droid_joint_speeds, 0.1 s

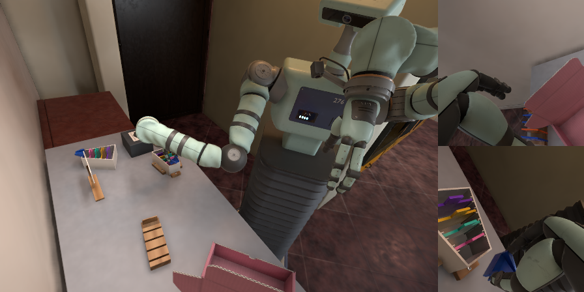R joints 58 4 99 102 -30 -149 158, 207 -490 117, 3 10 -99, -93 38 1, 16, tips 12 20 104, 13 59 105, 5 38 53. L joints 125 31 -84 82 118 -98 109, 484 -63 473, 0 0 -100, -100 0 0, 81, tips 13 10 103, 18 -89 104, 3 -90 105. Torso joints 337. Base. Camera 799 -204 693, -78 -14 -61, -27 95 13

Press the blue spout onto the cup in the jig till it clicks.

[0.18, 0.28, 0.54, -0.09, -0.26, 0.30, 0.25, 0.99, 0.000, 0.000, 0.000, 0.000, 0.000, 0.000, 0.000, 0.000, 0.000, -0.01, 0.00, 0.00, 0.01, -0.01, 0.01, 0.00, 0.00, 0.000, 0.000, 0.000, 0.000, 0.000, 0.000, 0.000, 0.000, 0.000, 0.006, 0.000, 0.000, 0.00]
